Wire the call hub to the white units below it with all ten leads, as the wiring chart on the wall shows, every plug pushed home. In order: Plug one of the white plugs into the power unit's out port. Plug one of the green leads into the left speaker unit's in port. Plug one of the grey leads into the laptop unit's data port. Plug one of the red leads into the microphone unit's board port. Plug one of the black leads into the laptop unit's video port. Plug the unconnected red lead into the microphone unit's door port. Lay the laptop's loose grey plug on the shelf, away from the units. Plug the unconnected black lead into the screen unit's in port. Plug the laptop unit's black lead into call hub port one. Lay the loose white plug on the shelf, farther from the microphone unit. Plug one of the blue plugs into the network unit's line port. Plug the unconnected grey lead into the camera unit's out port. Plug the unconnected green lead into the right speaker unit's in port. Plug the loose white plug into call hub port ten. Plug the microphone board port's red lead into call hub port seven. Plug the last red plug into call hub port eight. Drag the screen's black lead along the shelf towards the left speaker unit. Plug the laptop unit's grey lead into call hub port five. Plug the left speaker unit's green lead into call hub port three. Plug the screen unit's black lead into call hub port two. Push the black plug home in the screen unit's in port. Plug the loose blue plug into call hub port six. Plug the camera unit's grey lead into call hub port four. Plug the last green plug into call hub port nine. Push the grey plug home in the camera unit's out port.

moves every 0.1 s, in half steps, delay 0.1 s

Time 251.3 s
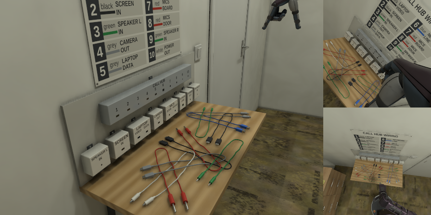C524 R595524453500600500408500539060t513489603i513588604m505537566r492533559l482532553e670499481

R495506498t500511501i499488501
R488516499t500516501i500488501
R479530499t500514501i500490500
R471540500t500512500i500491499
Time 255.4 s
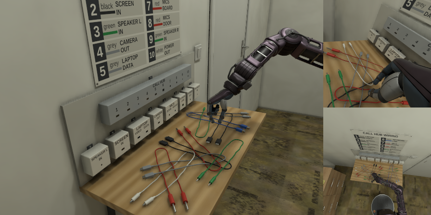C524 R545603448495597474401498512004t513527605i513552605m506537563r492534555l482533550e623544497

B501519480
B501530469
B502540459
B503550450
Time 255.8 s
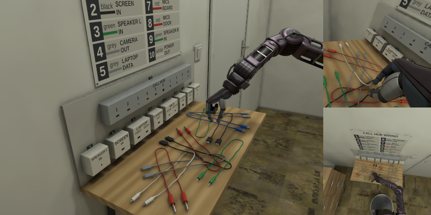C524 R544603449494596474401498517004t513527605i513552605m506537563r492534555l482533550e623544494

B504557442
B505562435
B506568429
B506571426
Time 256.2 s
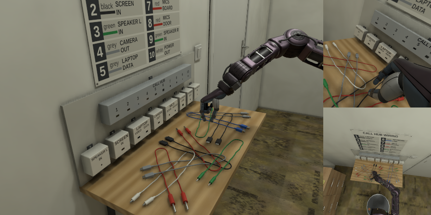C524 R538603451491597476404498530004t513527605i513552605m506537563r492534555l482533550e623544484

B506572426
B506572426
B506570428
B505568430
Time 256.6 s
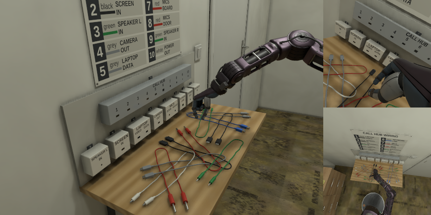C524 R531603458485597478414498551004t513527605i513552605m506537563r492534555l482533550e621544472

B505563435
B504557442
B503548451
B502539459
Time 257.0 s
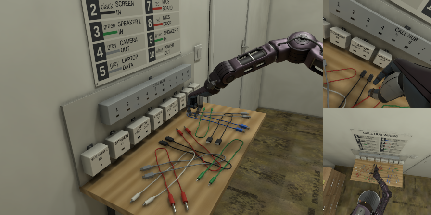C524 R525603465482597482425498566004t513527605i513552605m506537563r492534555l482533550e617544461

B502529469
B501519480
B500509491
hold
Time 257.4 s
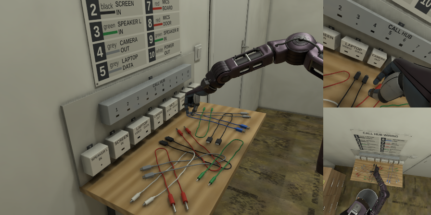C524 R523603469480597483432499573004t513527605i513552605m506537563r492534555l482533550e615544456

hold
hold
hold
hold
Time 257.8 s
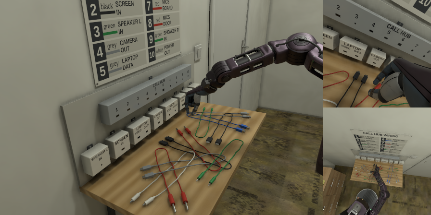C524 R524603469480596483432498573004t513527605i513552605m506537563r492534555l482533550e615544456

R498504496
R494524492496496502500
R485558478494490505500e493550517
R478592464489484510500e490580525
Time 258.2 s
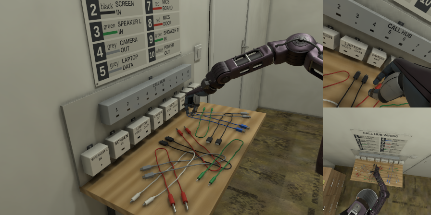C524 R524604469480596482431499573004t513527605i513552605m506537563r492534555l482533550e614545456

R477608451485482511500e489596523
R482600449485482511500e491594518
R488572457489488510500
R495534476494494505500
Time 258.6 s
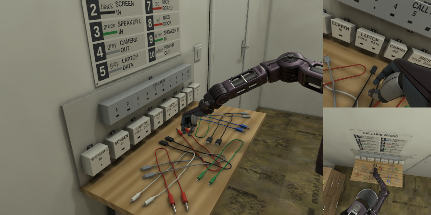C524 R520622461477593473424500565004t513527605i513552605m506537563r492534555l482533550e612562461

hold
hold
hold
hold
hold
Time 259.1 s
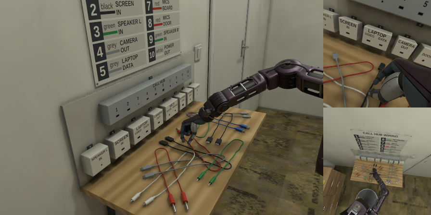C524 R518629457475591468422500562004t513527605i513552605m506537563r492534555l482533550e612567461

hold
R502498499
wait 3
R491512486
R482526475e482528491
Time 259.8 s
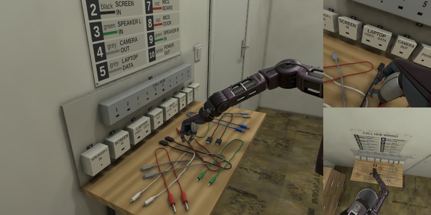C524 R519628457475591468422500562004t513527605i513552605m506537563r492534555l482533550e612567461

R476536469e482548491
R478538473
R486534480e492548493
R493528490e498542496
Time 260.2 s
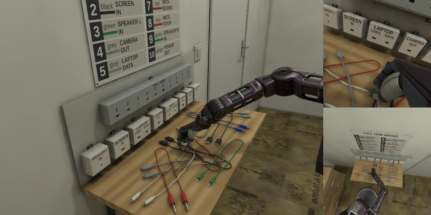C524 R515635452475591468421500562004t513527605i513552605m506537563r492534555l482533550e608574459

R498522496e499532498
R498518496e504522498
hold
R500508496
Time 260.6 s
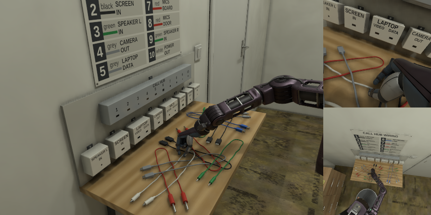C524 R514639451475591468422500562004t513527605i513552605m506537563r492534555l482533550e608581459

Rt499499500
hold
Rt499498500
R498506496t499504500i500496500m499500500
Re504512500
Ri500496500
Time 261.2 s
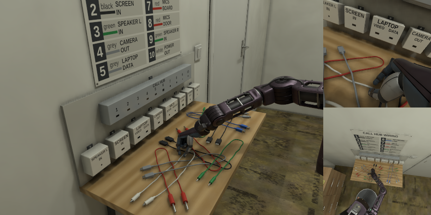C524 R514639451475591468422500562002t513529605i513550605m505537563r492534555l482533550e608581459

R497506499t500506500i501495500
hold
R497506499t500507500i501495500
Rt501518493i503485494m500500499r500500499
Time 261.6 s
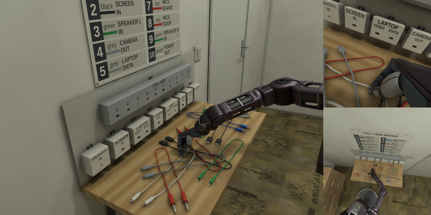C524 R514639451475591468421500562000t514532605i514545605m505537563r492534555l482533550e608582459

Rt503533482i506470482m500500497r500500497l500500498
Rt506542470i510462470
Ri509463471m500500497l500500498
Rm500500497r500500498l500500498
